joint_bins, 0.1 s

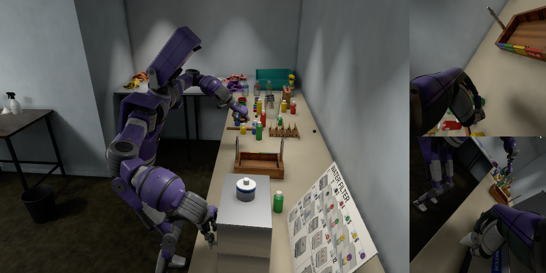R joints 100 87 -90 67 134 -83 -123, 381 -527 109, 21 0 -98, 0 100 0, 34, tips 12 22 124, 24 71 125, 3 71 124, -10 42 59. L joints 123 85 -107 133 46 -66 43, 441 334 152, 5 31 -95, -99 17 0, 5, tips 18 -32 106, 18 -61 108, 6 -44 68, -10 -41 60. Torso joints 438. Base. Camera 518 -1245 818, -17 89 -43, 98 17 -4

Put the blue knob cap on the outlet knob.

130 129 130 129 126 125 131 98 128 128 128 128 128 128 128 128 128 128 127 130 128 128 128 128 128 128 128 8 128 128 128 128 128 128 128 128 128 128 128 128 128 128 128 128
